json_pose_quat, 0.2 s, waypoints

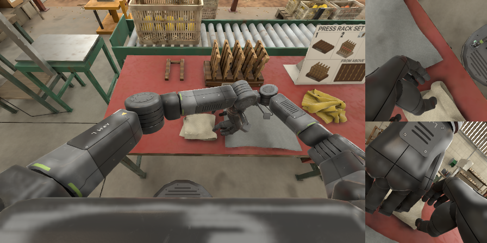R 461 -170 860, -1 56 -83, -1 83 56, 36, tips 15 21 124, 21 72 125, 4 73 125, -13 73 122, -28 74 109. L 362 -167 857, -1 57 -82, -2 82 57, 36, tips 15 -21 124, 21 -72 125, 4 -72 125, -13 -73 122, -27 -75 109. Base. Head 0 57. Camera 68 -4 1415, 53 0 -85, 0 -100 0
{"right": {"position": [0.461, -0.170, 0.860], "rotation": [0.005, 0.006, -0.956, -0.292], "gripper": 0.036, "thumb": [0.015, 0.021, 0.124], "index": [0.021, 0.072, 0.125], "middle": [0.004, 0.073, 0.125], "ring": [-0.013, 0.073, 0.122], "little": [-0.028, 0.074, 0.109]}, "left": {"position": [0.362, -0.167, 0.857], "rotation": [0.002, 0.009, -0.954, -0.299], "gripper": 0.036, "thumb": [0.015, -0.021, 0.124], "index": [0.021, -0.072, 0.125], "middle": [0.004, -0.072, 0.125], "ring": [-0.013, -0.073, 0.122], "little": [-0.027, -0.075, 0.109]}, "base": [0.000, 0.000, 0.000], "head": [0.001, 1.002]}

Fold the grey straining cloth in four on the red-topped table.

{"right": {"position": [0.463, -0.183, 0.879], "rotation": [0.006, -0.007, -0.971, -0.238], "index": [0.021, 0.073, 0.126], "middle": [0.004, 0.072, 0.125], "little": [-0.027, 0.074, 0.109]}, "left": {"position": [0.362, -0.169, 0.876], "rotation": [0.003, 0.008, -0.970, -0.245], "gripper": 0.037, "index": [0.020, -0.072, 0.125], "middle": [0.004, -0.073, 0.125], "ring": [-0.013, -0.072, 0.122]}, "head": [0.004, 1.001]}
